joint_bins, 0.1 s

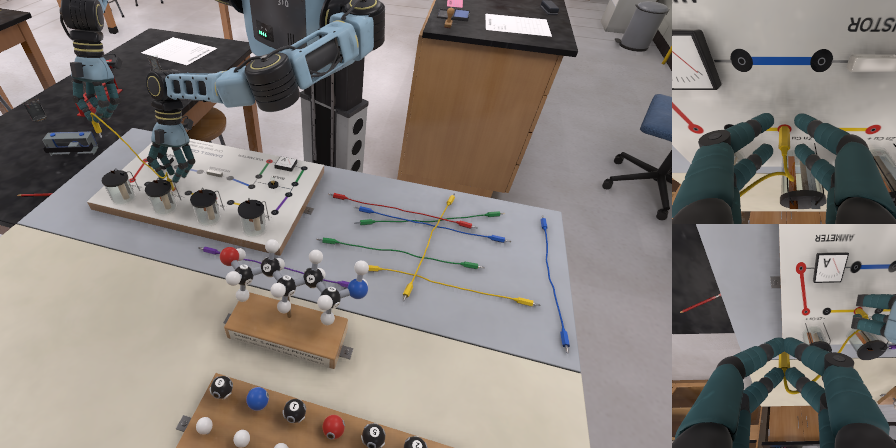R joints 116 51 -119 103 96 -62 -63, 541 -209 1047, 28 13 -95, -38 92 1, 0, tips 19 -5 130, 19 6 130, -19 9 132, -19 -8 132. L joints 82 1 -102 81 -114 82 -163, 483 -47 913, 29 12 -95, -38 92 0, 19, tips 19 18 131, 19 -18 131, -19 -19 131, -19 20 131. Torso joints 751. Base. Camera 883 814 1585, -55 -44 -70, -64 77 2

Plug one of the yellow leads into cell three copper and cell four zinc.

128 128 128 128 128 128 128 0 128 128 128 128 128 128 128 128 128 128 128 128 131 128 130 132 130 132 130 45 128 128 128 128 128 128 128 128 128 128 128 128 128 128 128 128
